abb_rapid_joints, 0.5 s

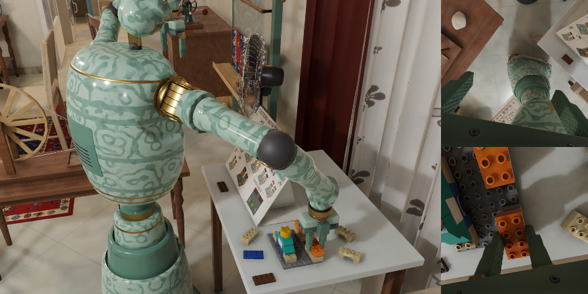R joints 65 86 -103 91 -108 53 -69, 306 -557 47, -1 -1 -100, 89 -46 0, 30. L joints 129 53 -86 121 -107 133 -156, 350 222 486, 1 1 -100, 1 -100 -1, 110. Torso joints 333. Base. Camera -530 -1102 932, 56 67 -49, 76 -65 -1
T_ROB_R: MoveAbsJ [64.9,85.9,-102.9,90.9,-108.5,53.1,-69.5], vmax, fine, tool0;
T_ROB_R: g_MoveTo 30.5;
T_ROB_L: MoveAbsJ [129.3,53.1,-86.3,120.6,-106.9,132.7,-156.2], vmax, fine, tool0;
T_ROB_L: g_MoveTo 110.0;
Set_torso [333.5];
Set_base [0.0,0.0,0.0];

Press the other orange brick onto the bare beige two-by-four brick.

T_ROB_R: MoveAbsJ [64.6,86.0,-103.0,91.2,-108.8,52.6,-68.9], vmax, fine, tool0;
T_ROB_R: g_MoveTo 0.4;
T_ROB_L: MoveAbsJ [129.3,53.0,-86.3,120.5,-106.9,132.7,-156.2], vmax, fine, tool0;
Set_base [-0.1,0.0,0.0];
